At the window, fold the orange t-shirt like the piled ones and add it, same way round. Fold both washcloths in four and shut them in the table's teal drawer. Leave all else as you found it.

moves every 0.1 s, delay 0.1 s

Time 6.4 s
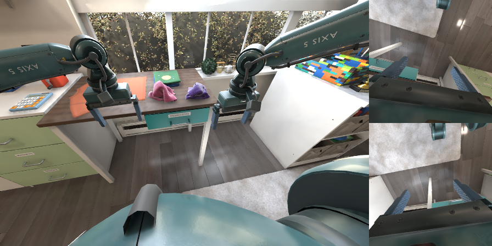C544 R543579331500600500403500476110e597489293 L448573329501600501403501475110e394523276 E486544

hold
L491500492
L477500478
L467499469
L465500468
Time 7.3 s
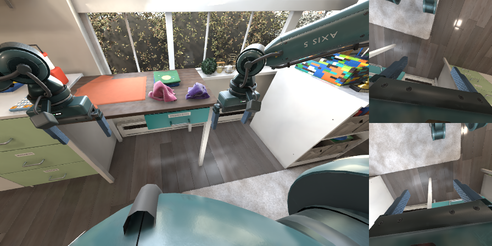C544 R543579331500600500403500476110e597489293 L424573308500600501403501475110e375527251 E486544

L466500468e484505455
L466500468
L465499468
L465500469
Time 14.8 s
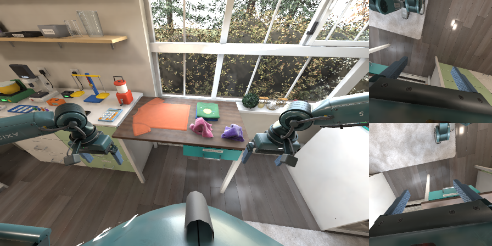C541 R573603313499600501400499508110e616503270 L426605316500600501400500508110e372539264 E505541

B550528495
B555530494
B558532494
B559533494
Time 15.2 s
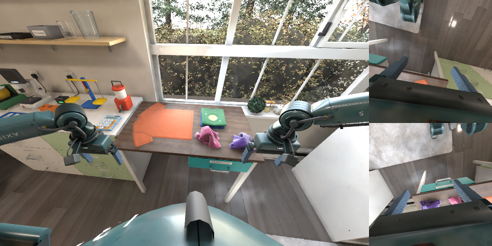C541 R573603312499600500400499508110e617503267 L426605316500600500400500508110e373539260 E505541

B559534493
B558533493
B556531494
B551528495
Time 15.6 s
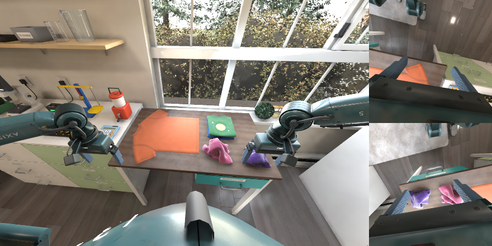C541 R573603312499600500400499508110e617503267 L426605316500600500400500508110e374539260 E505541

B545525495
B539522496
B531518497
B523513498
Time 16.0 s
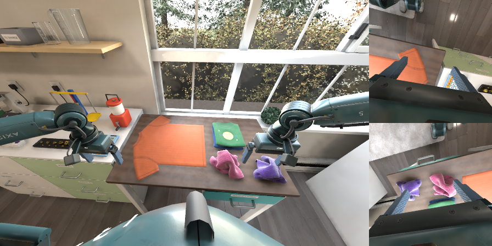C541 R573603312500600500400500508110e616503269 L426605315500600500400500508110e372539264 E505541

B515508498
hold
hold
hold
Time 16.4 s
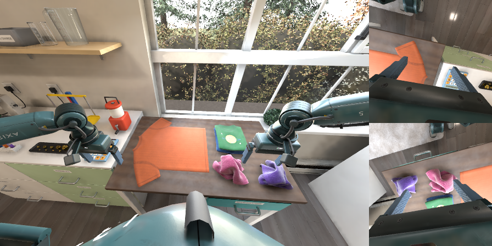C541 R573603312499600500400499508110e616503269 L426605315500600500400500508110e372539264 E505541

hold
hold
E500502
E495516
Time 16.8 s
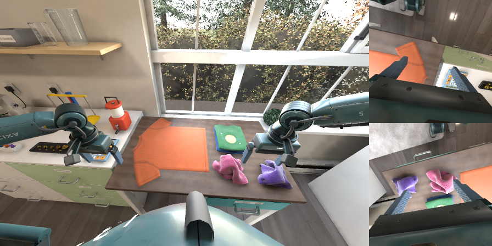C541 R573603312499600500400499508110e616503269 L426605315500600500400500508110e372539264 E505541

E487538
E481553
E483549
hold
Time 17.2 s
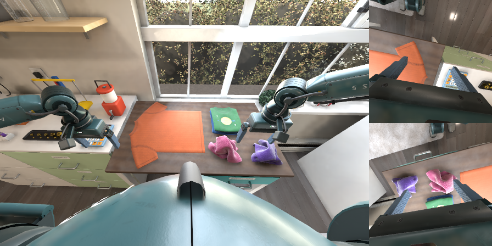C551 R568599319499600500400499502110e613500279 L421602313500600500400500501110e370536258 E501552

hold
hold
hold
hold
hold
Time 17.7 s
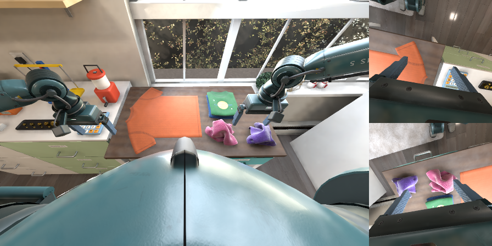C554 R567598321499600500400499501110e612499281 L420601312500600500400500500110e370535257 E500554

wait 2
R503499500500502500500
R507498501501504500500
R511496502501507499500
R515495503501510499500
R520493504502513499500
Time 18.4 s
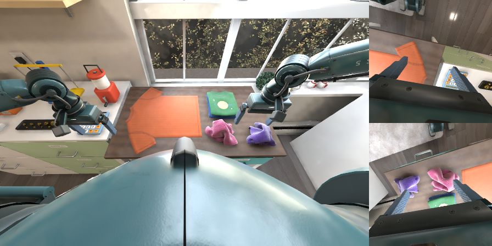C554 R570597321500600501400500508110e615498278 L420601312500600500400500500110e370535257 E500554

R524492502502516499500
R527491501502519500500
R529491500503521500500
R530492499503523501500
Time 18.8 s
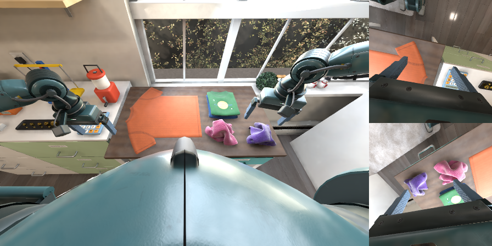C554 R581594322501600504406499534110e621499269 L420601312500600500400500500110e370535257 E500554

R530493496502525502500
R529495494501527503500e517513472
R527497493501528504500e518518471
R524500492501529505500e517522471
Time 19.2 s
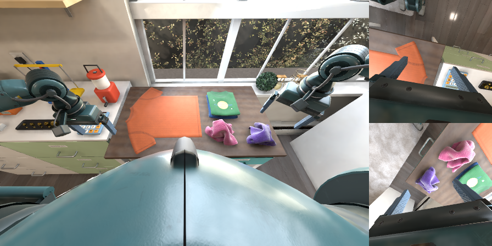C554 R592591320500600507422496562110e626502259 L420601312500600500400500500110e370535257 E500554

R519503490500529507500e515525473
R513507490498529509500e514530476
R507510491497528510500e512534480
R500513492496527510500e510538484
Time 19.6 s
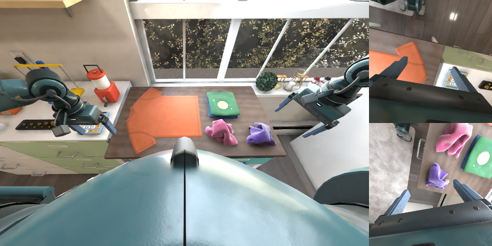C554 R600593316492599508457489590110e634513247 L420601312500600500400500500110e370535257 E500554

R492514495495526511500e508541489
R484515498494524512500e506544494
R476517501493520512500e503546502
R470518505493516512500e498545511
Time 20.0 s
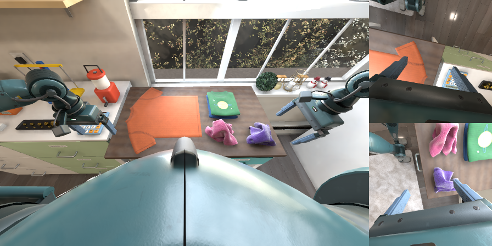C554 R595600314476597506500494600110e637536243 L420601312500600500400500500110e370535257 E500554

R465518509493512512500e495542517
R460518513494508511500e492539523
R455517515495505509500e488535530
R451514516495502508500e485531534
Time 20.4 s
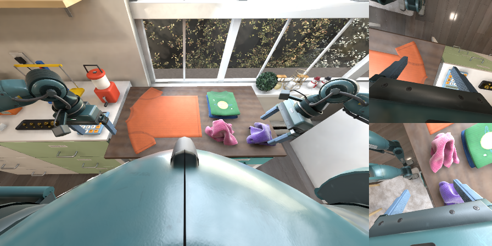C554 R579608318461592501516506599110e634553252 L420601312500600500400500500110e370535257 E500554

R449510515495499506500e483524538
R449507514495498503500e480517541
R450504513496497500500e478510543
R451502512497495498500e477504543
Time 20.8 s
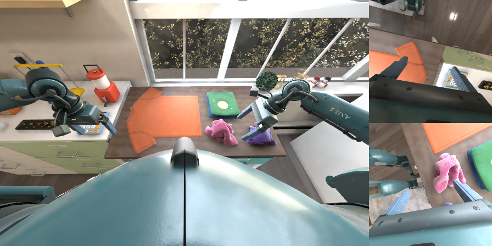C554 R559612324455589494514514598110e628561265 L420601312500600500400500500110e370535257 E500554

R456500510498494496500e476498542
R460499509499494495500e475494539
R465498507500495493500e475490536
R469498507502495491500e475485534
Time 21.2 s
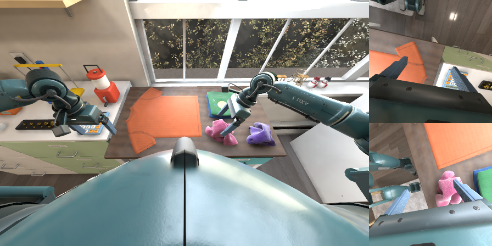C554 R540612329461591487507517598110e617561284 L420601312500600500400500500110e370535257 E500554

R474498508503495490500e476481531
R479497508503496490500e475480528
R484496507503497490500e477479524
R488496507504498490500e479479520
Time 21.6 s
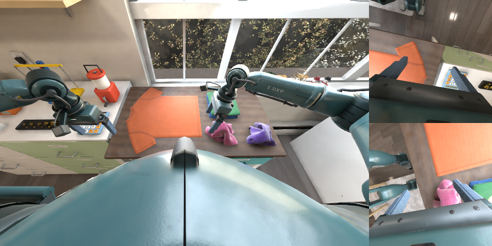C554 R527611332478597489501512599110e603551300 L420601312500600500400500500110e370535257 E500554

R491497508505498490500e481481516
R494497508505498491500e483482513
R496497507504499492500e484483511
R497496506504499493500e486485509
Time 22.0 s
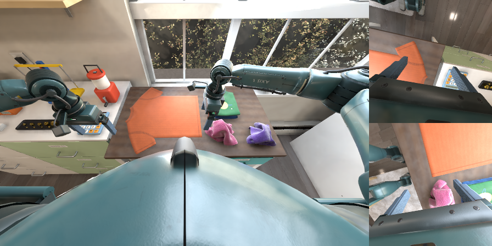C554 R524609335490599494500506600110e597545305 L420601312500600500400500500110e370535257 E500554

R498497506503499495500e490488506
R500498504502500496500e493491504
R500498503502500497500e497493502
hold
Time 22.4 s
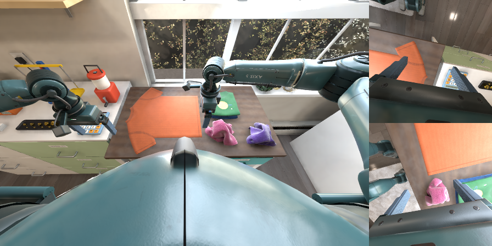C554 R523608338500600500500500600110e592539308 L420601312500600500400500500110e370535257 E500554

hold
hold
hold
R500503500500500500495 L502503500500495500495
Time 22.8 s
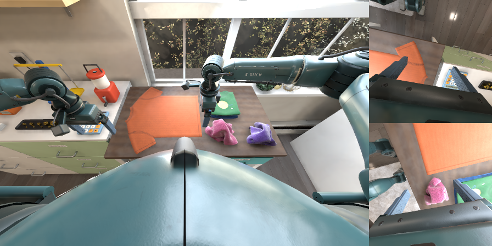C554 R523607338500600500499500600110e592538308 L420600312500600500400500500110e370535257 E500554

R500505500500500500489 L505506501500491500490
R500506500 L507507501500488500500
R500506500500500500494 L507508501500487500495
R500506500 L507509501500486500500
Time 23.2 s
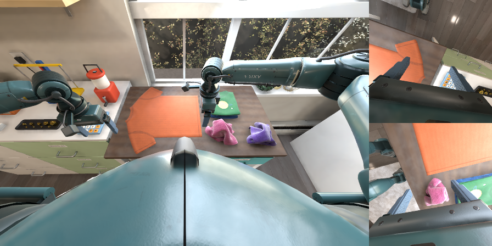C554 R523609338500600500499500600095e591539308 L422603313500600500401500485096e370535258 E500554

R500506500500500500495 L507509502500485500495
R500507500 L508509502500483500500
R500508500500500500494 L509510501500483500495
R500508500 L509510501500483500500
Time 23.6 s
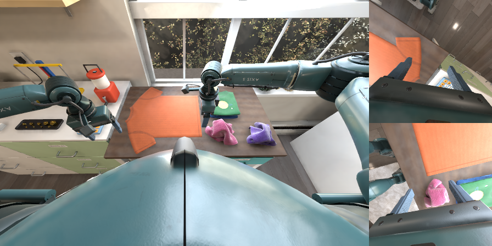C554 R523612338500600500499500600083e591541308 L426607313500600500408500460085e372536263 E500554

R500508500500500500495 L509511502500482500495e504500511
R500508500 L509511502500481500500
R500508500500500500495 L510511502500481500496
R500509500 L510511501500481500500
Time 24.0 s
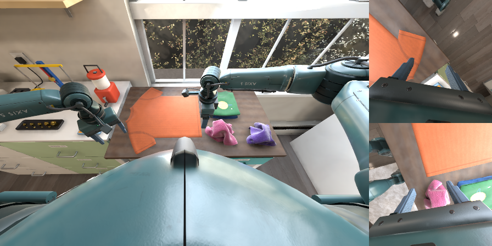C554 R523617338500600500499500600073e590543309 L430613314500600500423500436076e374538268 E500554

R500509500500500500494 L510511502500481500495
R500509500 L509511502500481500500
R500508500500500500495 L509511502500481500495
R500508500 L509511502500481500500
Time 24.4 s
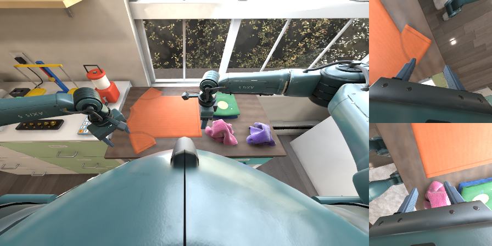C554 R523620338500600500499500600062e590545309 L434618315500600500445500417066e376540273 E500554

R500508500500500500495 L510511502500482500495
R500508500 L510510501500483500500
R500507500500500500494 L509510501500483500495e506502510
R501507500 L508510502500483500500
